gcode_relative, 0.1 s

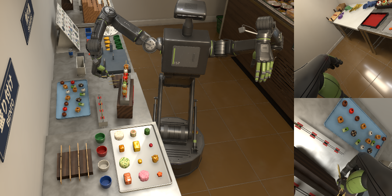R 236 -468 185, -23 64 -73, 7 -74 -67, 0, tips 15 38 124, 16 53 125, 6 44 69, -10 41 62, -21 40 56. L 481 290 431, 0 0 -100, -100 0 0, 96, tips 15 12 123, 21 -106 124, 4 -106 125, -13 -107 122, -28 -104 102. Base. Camera 1629 -174 1161, -78 -3 -63, -6 100 3

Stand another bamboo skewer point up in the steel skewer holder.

T1 G91 G1 X9.6 Y-1.2 Z-2.5 A0.6 B-4.3 C4.3 S0.3
T2 G91 G1 X0.0 Y-0.3 Z0.1
